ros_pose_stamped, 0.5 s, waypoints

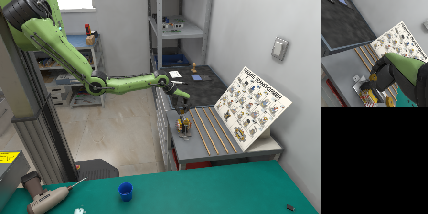R 655 -183 941, 6 -21 -98, 97 24 1, 16, tips 13 30 124, 25 61 125, 6 61 124, -10 40 61. Base. Camera 394 -1006 1519, 15 83 -54, 98 -18 -1
pose: {position: {x: 0.6553, y: -0.1827, z: 0.9413}, orientation: {x: 0.611, y: 0.784, z: -0.065, w: 0.090}}
gripper: {position: 0.0158}
thumb: {thumb_x: 0.0135, thumb_y: 0.0304, thumb_z: 0.1236}
index: {index_x: 0.0246, index_y: 0.0615, index_z: 0.1250}
middle: {middle_x: 0.0061, middle_y: 0.0611, middle_z: 0.1244}
ring: {ring_x: -0.0102, ring_y: 0.0405, ring_z: 0.0612}
base: {forward: 0.0000, left: 0.0000, turn_left: 0.000}

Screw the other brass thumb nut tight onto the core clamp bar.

pose: {position: {x: 0.6561, y: -0.1832, z: 0.9422}, orientation: {x: 0.748, y: 0.663, z: 0.019, w: -0.005}}
gripper: {position: 0.0004}
thumb: {thumb_x: 0.0214, thumb_y: 0.0653, thumb_z: 0.1074}
index: {index_x: 0.0213, index_y: 0.0441, index_z: 0.1184}
middle: {middle_x: 0.0054, middle_y: 0.0456, middle_z: 0.1168}
ring: {ring_x: -0.0102, ring_y: 0.0418, ring_z: 0.0564}
